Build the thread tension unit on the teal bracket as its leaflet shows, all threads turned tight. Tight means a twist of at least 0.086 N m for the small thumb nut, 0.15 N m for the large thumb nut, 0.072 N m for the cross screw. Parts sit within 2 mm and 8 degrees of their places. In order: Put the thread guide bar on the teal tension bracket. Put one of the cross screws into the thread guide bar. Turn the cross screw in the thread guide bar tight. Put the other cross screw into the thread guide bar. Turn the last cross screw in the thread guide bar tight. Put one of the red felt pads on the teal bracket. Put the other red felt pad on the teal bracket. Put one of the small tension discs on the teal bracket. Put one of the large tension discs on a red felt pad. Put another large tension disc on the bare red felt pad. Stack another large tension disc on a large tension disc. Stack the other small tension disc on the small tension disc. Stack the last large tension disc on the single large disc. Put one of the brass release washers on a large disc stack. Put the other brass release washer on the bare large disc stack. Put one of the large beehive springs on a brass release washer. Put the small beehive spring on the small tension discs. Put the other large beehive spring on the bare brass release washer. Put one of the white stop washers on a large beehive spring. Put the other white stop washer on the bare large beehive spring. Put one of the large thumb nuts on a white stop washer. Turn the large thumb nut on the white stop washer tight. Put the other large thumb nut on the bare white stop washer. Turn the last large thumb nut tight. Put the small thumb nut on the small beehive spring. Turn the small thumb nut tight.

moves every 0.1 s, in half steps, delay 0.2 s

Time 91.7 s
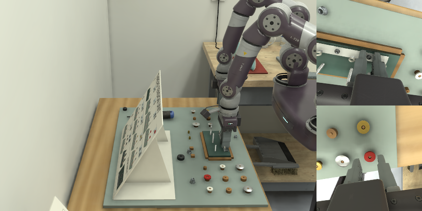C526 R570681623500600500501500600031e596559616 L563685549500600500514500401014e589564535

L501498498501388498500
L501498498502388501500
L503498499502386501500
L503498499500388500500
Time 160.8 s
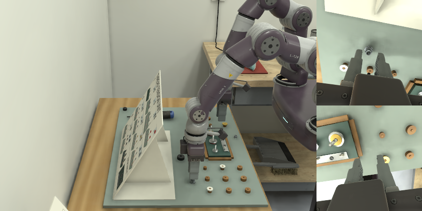C526 R565677587499600499500501600029e595557595 L529682501500600500500500600027e574572504

R514506516
hold
R502500501
hold
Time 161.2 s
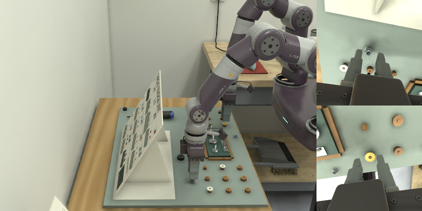C526 R570681594500600499499501600029e595558598 L529682501500600500500500600027e574572504

R502502501
R502514501
R502526501
R502528501
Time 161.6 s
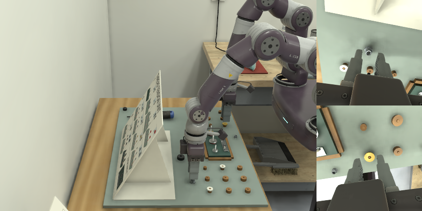C526 R570681594500600500499500600029e595558598 L529682501500600500500500600027e574572504

R502524501
R502512501
hold
hold
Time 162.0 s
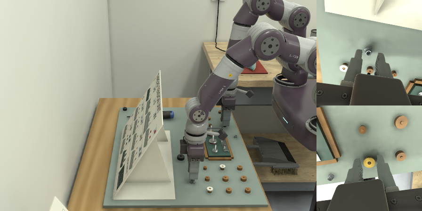C526 R570687594500600500499500600029e590562597 L529682501500600500500500600027e574572504

hold
R501498498500500500488
hold
hold
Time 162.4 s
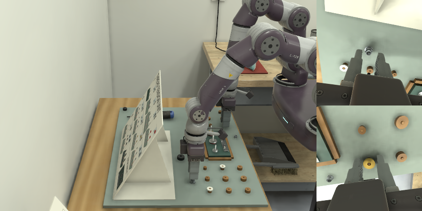C526 R570687594500600500499500600029e590563597 L529682501500600500500500600027e574572504

hold
R502500501500500500493
R502500501500500500504
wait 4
R502492501
R501484498
R495472485
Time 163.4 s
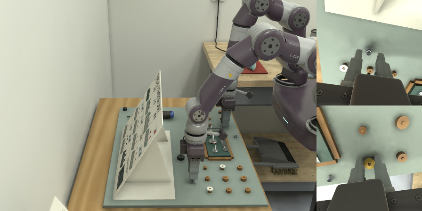C526 R570687594500600500499500600021e590563597 L529682501500600500500500600027e574572504

R486462466
R472458438
R461462415
R458468404
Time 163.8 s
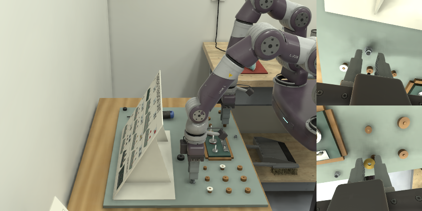C526 R568682590500600500500500600021e593559595 L529682501500600500500500600027e574572504

R457468401
R459468407
R462470416
R471478436 L502498501
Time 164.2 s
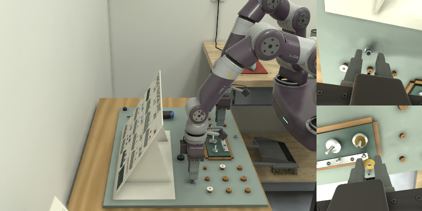C526 R559674571500600501500499600021e594558586 L529682501500600500500500600027e574572504

R482484456
R492492479
hold
hold
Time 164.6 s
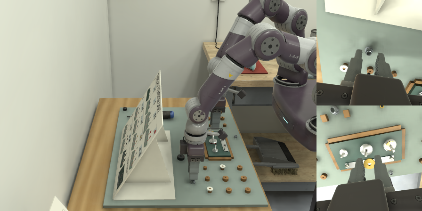C526 R553670557500600500500500600021e592560580 L529682501500600500500500600027e574572504

hold
R501512503
R501524503
R502526501
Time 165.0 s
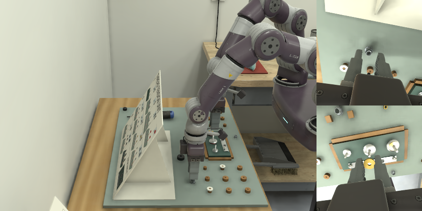C526 R552670556500600500499500600021e592560579 L529682501500600500500500600027e574572504

R502522501
R502518501
R502514501
R502508501
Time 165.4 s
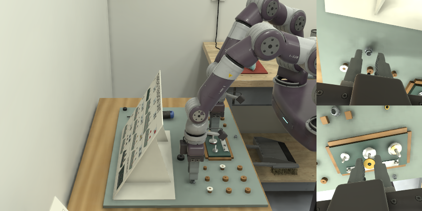C526 R552675556500600500499500600021e590563578 L529682501500600500500500600027e574572504

hold
hold
hold
R503508502 L502512501
R503518502 L502524501
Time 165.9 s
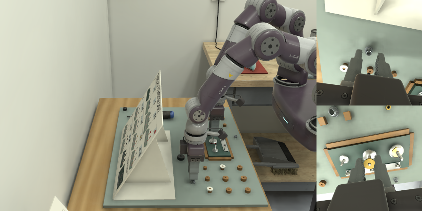C526 R552677556500600500499500600021e589564578 L529682501500600500500500600027e574572504

R502522501 L502528501
R500520500 L502524501
R502514501 L502514501
R502510501 L502502501499500502486
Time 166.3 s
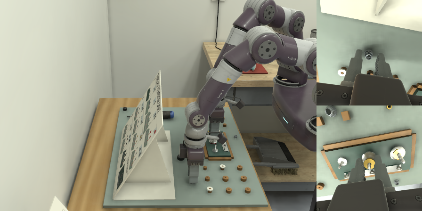C526 R552680557500600500499500600021e588566577 L529687501500600500500500600027e572575504

R502506501
R502502501500500500510 L502498501500500500500
R502500501500500500508
hold
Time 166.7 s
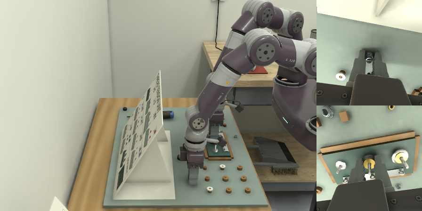C526 R552683556500600500499500600021e586568576 L529689501500600500500500600016e572576504

hold
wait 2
R502492501
R501482503 L502500501
R499464506 L502494501
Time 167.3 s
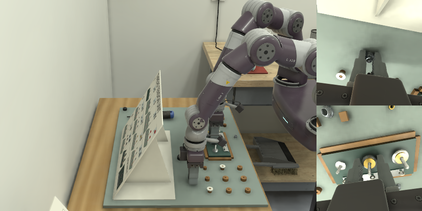C526 R552683557500600500499500600029e586568576 L529688501500600500500500600015e572576504

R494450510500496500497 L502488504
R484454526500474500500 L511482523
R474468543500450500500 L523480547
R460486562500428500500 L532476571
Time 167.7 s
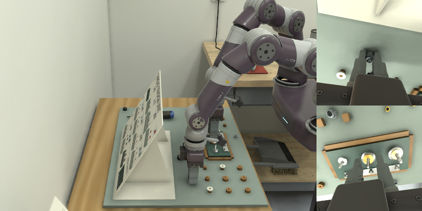C526 R551677557500600500498500600026e589564578 L529688501500600500500500600015e572575504

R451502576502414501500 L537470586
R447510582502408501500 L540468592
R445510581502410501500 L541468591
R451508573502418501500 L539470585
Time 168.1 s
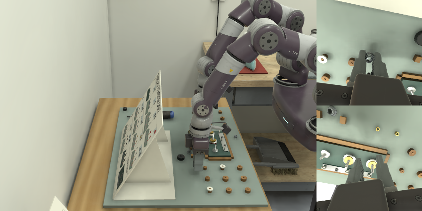C526 R543673569500600499451501587026e586563586 L535683514500600499500501600014e577569512

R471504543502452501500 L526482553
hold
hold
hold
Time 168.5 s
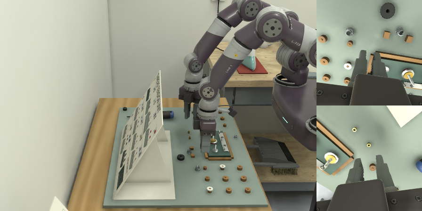C526 R534675584501600499413501550026e580566593 L542677530499600499500501600013e583564521

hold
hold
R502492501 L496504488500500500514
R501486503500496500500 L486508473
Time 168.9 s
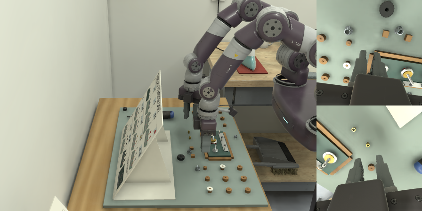C526 R533675583500600500413500549026e580566593 L542677530500600500500500600013e583564521

R491496515500482500500 L478514456
R481508528500468500500 L471518447
R478512531500466500500 L474518454
R485508524500472500500 L482512468
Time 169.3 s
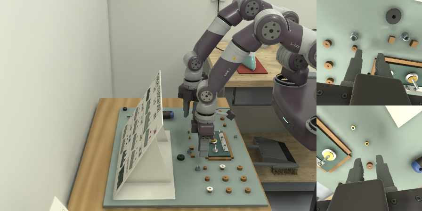C526 R533674585500600500410500544026e580566594 L539679525500600500500500600027e580566518

R494502513 L493504484
R501500506501496503500
hold
R503498499500500500500
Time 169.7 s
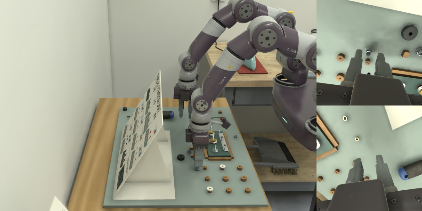C526 R529676590501600500403501526026e577568596 L535682518500600500500500600027e577569514

hold
hold
L501512498
R502498501 L501524498
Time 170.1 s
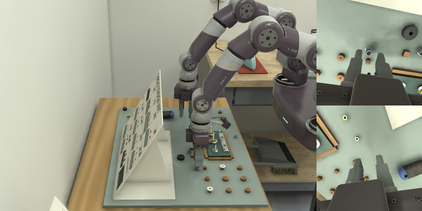C526 R529676590500600500403500526026e577568596 L535682518500600500500500600027e577569514

L503530499
L502526501
L502514501
hold
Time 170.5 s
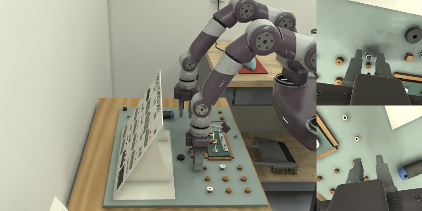C526 R529676590500600500403500526026e577568596 L535687518500600500500500600027e575572514

L503498499
hold
L503498499500500500486
hold
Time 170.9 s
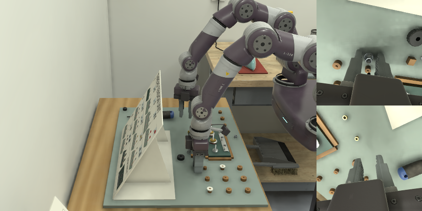C526 R529676590500600500403500526026e577568596 L535689518500600500500500600027e574574515

L502498501
hold
hold
hold
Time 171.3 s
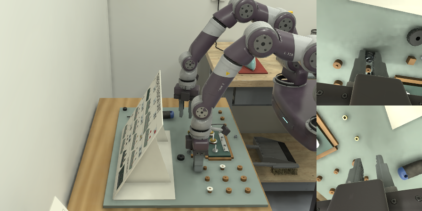C526 R529676590500600500403500526026e577568596 L535688518500600500500500600015e574573515

L500496500
L502488501
L507472511
L515462526
L525460548
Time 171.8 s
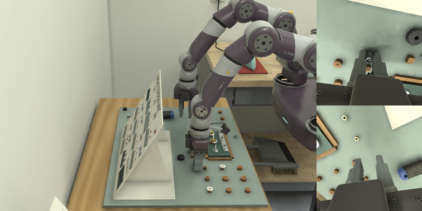C526 R529676590500600500403500526026e577568596 L535687518500600500500500600015e574573515

L535464569
L540466581
L540468583
L540468583
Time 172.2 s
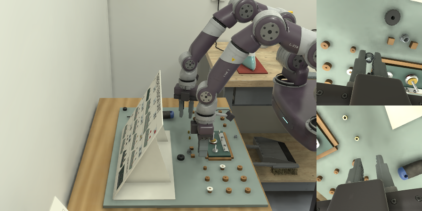C526 R529676590500600500403500526026e577568596 L540679529500600499500501600015e580566520

L541468582503498499500
L537468577
L534472568
L525480551
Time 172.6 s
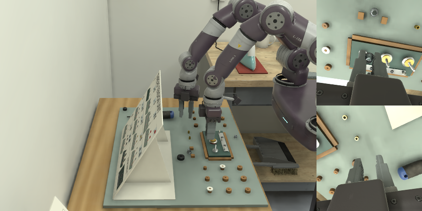C526 R529676590500600500403500526026e577568596 L549672547500600499499501600015e588561529

L518488532
L509492515
hold
hold
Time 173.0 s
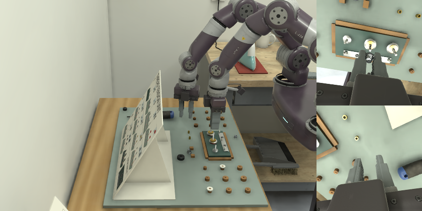C526 R529676590500600500403500526026e577568596 L553669556500600500499500600015e593559533

hold
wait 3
L501500498
hold
hold
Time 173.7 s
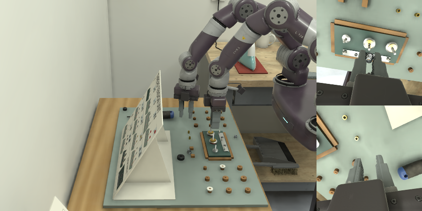C526 R529676590500600500403500526026e577568596 L553669556500600500499500600015e593559533

hold
L501510498
L500520500
L500524500
L503522499
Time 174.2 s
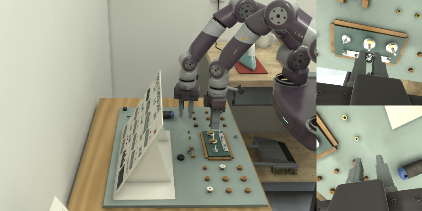C526 R529676590500600500403500526026e577568596 L553670556500600500499500600015e593559534

L503516499
L501512498
L501506498
hold
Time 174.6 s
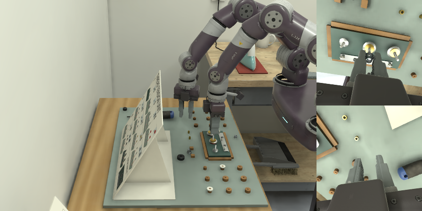C526 R529676590500600500403500526026e577568596 L553674556500600500499500600015e590562535

hold
L502508501
L503518499
L503520499
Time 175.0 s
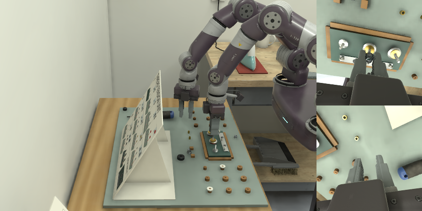C526 R529676590500600500403500526026e577568596 L553676556500600500499500600015e590562535

L503518499
L502516501
L500510500
L501506498
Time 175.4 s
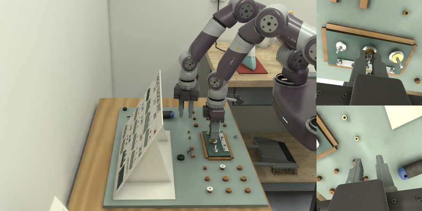C526 R529676590500600500403500526026e577568596 L553680556500600500499500600015e588565536

L503504499500500500511
L503500499
hold
hold
